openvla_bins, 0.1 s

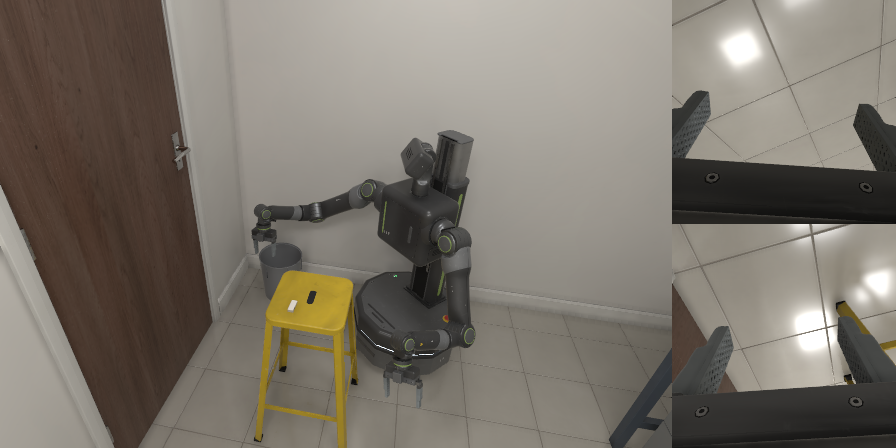R -341 137 1996, -2 92 39, 94 14 -29, 80. L 232 607 1443, 2 99 13, 81 6 -58, 110. Camera 1660, 4 -85 -53

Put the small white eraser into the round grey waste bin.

126 130 109 124 127 129 185 128 128 128 128 128 128 255
